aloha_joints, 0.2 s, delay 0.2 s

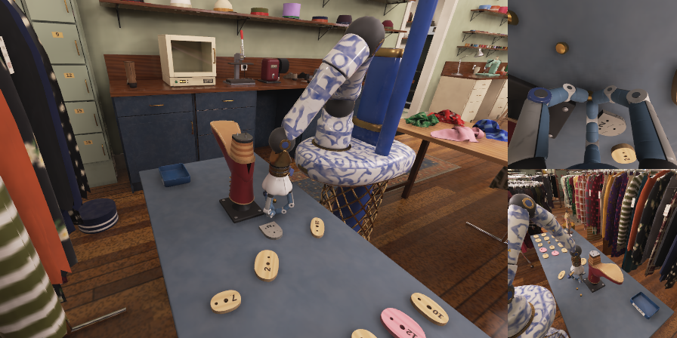R joints -53 46 -36 118 51 32 -109, 427 159 769, 1 0 -100, 1 100 0, 7, tips 0 -15 133, 8 4 133, -9 5 133. Torso joints 507. Base. Camera 803 688 1257, -43 -78 -46, -88 47 4
[-0.929, 0.798, -0.620, 2.067, 0.894, 0.558, -1.908, 0.05, 0.000, -0.015, 0.133, 0.008, 0.004, 0.133, -0.009, 0.005, 0.133, 0.507, 0.000, 0.000, 0.000]

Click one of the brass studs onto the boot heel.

[-1.074, 0.651, -0.816, 2.071, 0.727, 0.722, -1.778, 0.00, 0.000, -0.008, 0.128, -0.003, -0.001, 0.126, 0.001, 0.000, 0.125, 0.508, 0.000, 0.000, 0.000]
